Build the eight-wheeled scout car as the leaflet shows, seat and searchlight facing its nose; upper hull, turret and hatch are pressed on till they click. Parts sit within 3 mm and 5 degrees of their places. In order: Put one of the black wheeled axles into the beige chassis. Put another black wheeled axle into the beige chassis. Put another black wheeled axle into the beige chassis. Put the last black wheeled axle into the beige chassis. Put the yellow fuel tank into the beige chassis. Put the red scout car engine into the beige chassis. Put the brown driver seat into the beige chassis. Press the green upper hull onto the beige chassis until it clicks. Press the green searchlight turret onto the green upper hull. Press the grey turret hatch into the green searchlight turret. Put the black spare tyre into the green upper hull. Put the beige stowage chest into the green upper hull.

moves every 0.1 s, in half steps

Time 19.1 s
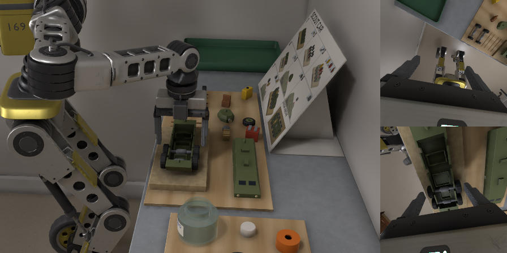C530 R496649491500600500600500494095e438587446 L470584622500600500516500401110e433543682

R506484564
R508490588500500500504
R508494600e588460537
R509498604500500500500
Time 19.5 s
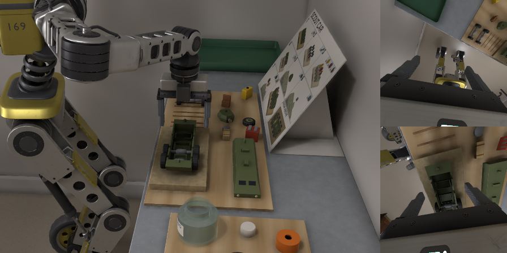C530 R497647509500600500600500494099e453581451 L470584622500600500516500401110e434543682

R509500604
R509500604
R510498604
R509500604e581478581
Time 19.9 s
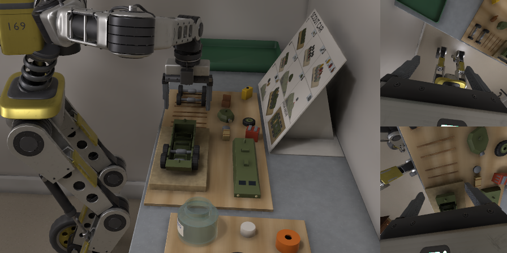C530 R499647532500600499600500494099e472574465 L470584622500600500516500401110e434542682

R509500604e573478586
R509500604e566486590
R508504602e558496593
R508506598e548498587
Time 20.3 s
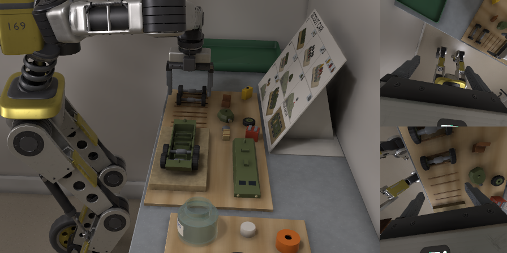C530 R500648554500600499600500494099e487571485 L470584622500600500516500401110e434542683

R507510586
R506516570
R505520546
R503518524
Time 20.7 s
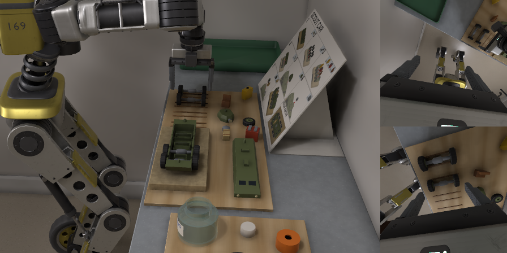C530 R501651568500600499600500494099e493573499 L470584622500600500516500401110e434542682

R501512510
hold
hold
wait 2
R500512498
